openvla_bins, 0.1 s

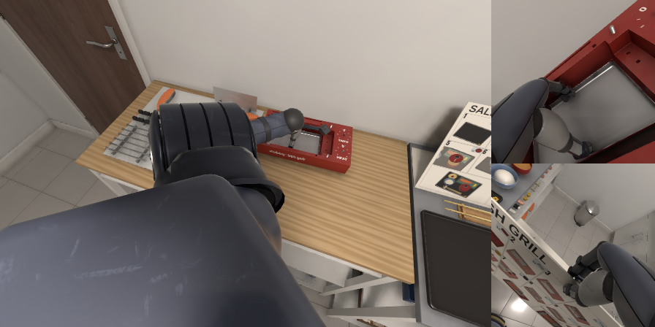R 462 437 79, -19 48 86, 89 45 -5, 0, tips 15 39 125, 22 54 125, 5 50 127, -13 48 122, -27 50 109. L 183 -95 864, 1 56 83, -30 79 -53, 79, tips 17 -5 125, 24 -100 125, 7 -99 126, -10 -40 66, -22 -39 59. Base. Head 73 56. Camera 694, 0 -56 -83

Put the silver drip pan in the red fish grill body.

128 128 128 128 128 128 0 128 128 128 128 128 128 128 128 128 128 128 128 128 128 128 128 127 128 128 128 128 211 128 127 128 127 129 128 128 130 128 128 128 128 128 128 128 128 128 128 128 128
